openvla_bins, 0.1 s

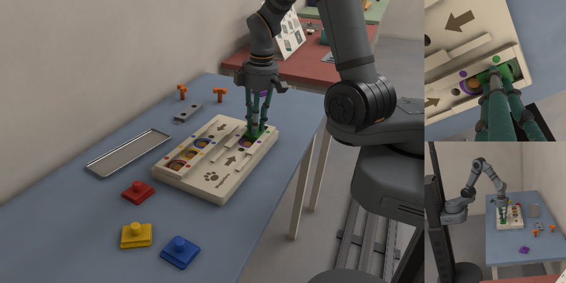R 130 -43 991, 0 85 52, 22 -51 83, 26. Base. Camera 555, 0 -84 -54

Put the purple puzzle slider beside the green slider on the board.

130 126 131 128 128 128 51 128 128 128
